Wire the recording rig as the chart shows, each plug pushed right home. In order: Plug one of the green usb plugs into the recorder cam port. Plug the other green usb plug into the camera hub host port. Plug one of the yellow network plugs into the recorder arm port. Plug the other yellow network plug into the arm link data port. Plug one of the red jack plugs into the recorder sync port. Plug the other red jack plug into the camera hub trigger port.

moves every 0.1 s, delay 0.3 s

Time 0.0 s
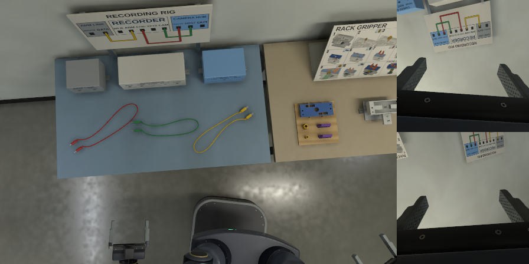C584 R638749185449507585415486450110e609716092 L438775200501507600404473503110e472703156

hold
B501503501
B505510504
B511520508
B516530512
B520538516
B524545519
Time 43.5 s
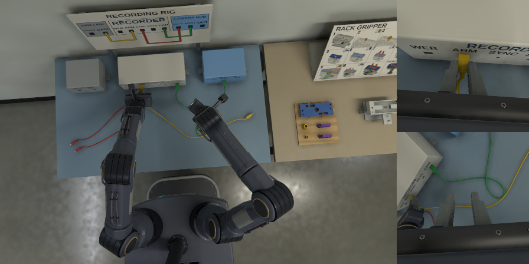C584 R501788306487593534575532442025e551709224 L434834337497577564600500505015e438730247

hold
L500499499
hold
R507504500501500499500 L500495496
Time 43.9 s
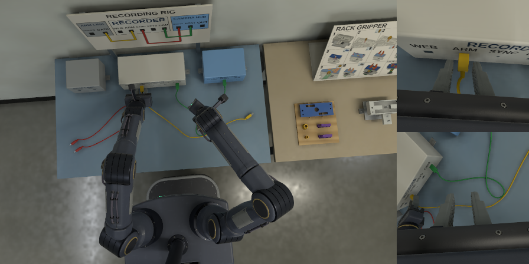C584 R501788305487593534575532442025e551709224 L434834337497577564600500506029e439730246

R520513501501502497500 L500488490
R533521503501504495500 L502480485498501500500
R544527504500506493500 L504473483495502499500
R551531504499507492500e502503506 L507471486491506495500
R553531504498507493500e502504508 L510473493489512491500
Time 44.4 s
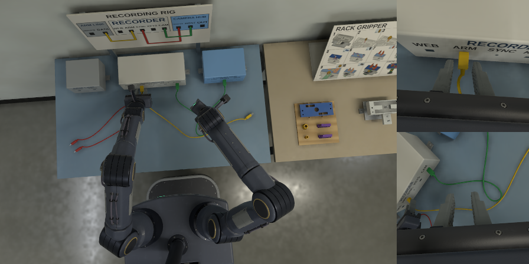C584 R505791306490593535575530441025e552709223 L434831335497577564600500506029e439728244

R551531504497507493500 L510475499491516487500
R551532504496507494500 L511477502495517484500
R550533503495507496500 L511479505501516483500
R550535502493507497500 L511480507506515482500
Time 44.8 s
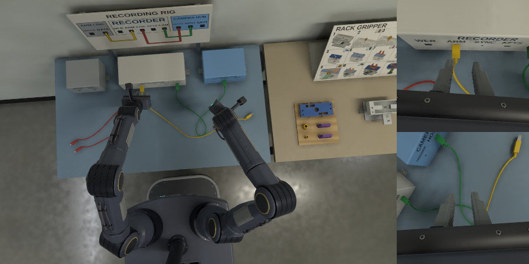C584 R526804308503594534572522434025e554711225 L438820329508584554600493496029e428720238

R546537502491506498500 L511481508510513482500
R541539501490506499500 L510482509514510483500
R532536500492504500500 L507485509515505487500
R519527499495502500500 L504490507513501492500
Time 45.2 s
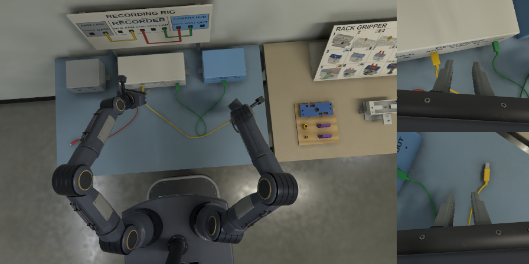C584 R549819310512596525565511425025e558717233 L443811331540578548591470473029e403724238

R509515499497502500500 L502494504509499495500
R503506499
L500499499
hold
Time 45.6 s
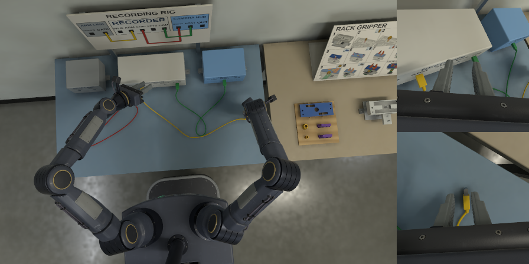C584 R563834310514598512561501421025e563727242 L446805335557559557582461458029e386733238

L500499499
hold
hold
R499499499 L500499499
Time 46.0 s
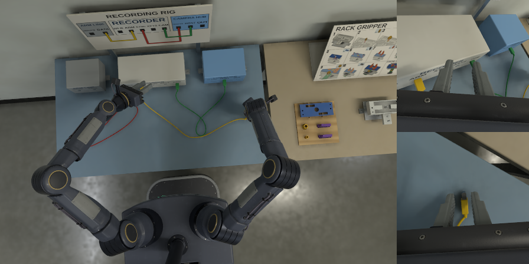C584 R564836310514598511560500420025e563728244 L447805336558556559581461457029e384735237

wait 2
L499499499
hold
R500500499
R500507498
R500515497500501500500 L500499499
R500517498
R500514499e496507509
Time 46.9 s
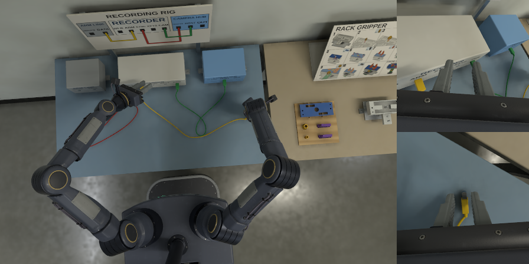C584 R563836310514598511560500420025e563728244 L446805336558556559581461457029e384735238

R500508499 L500499499
hold
hold
R499499499500500500475
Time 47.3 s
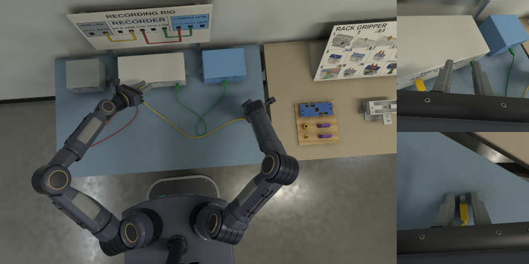C584 R563843310514599510559500419025e563731247 L446805336558556559581461457029e384735238

hold
hold
hold
hold
hold
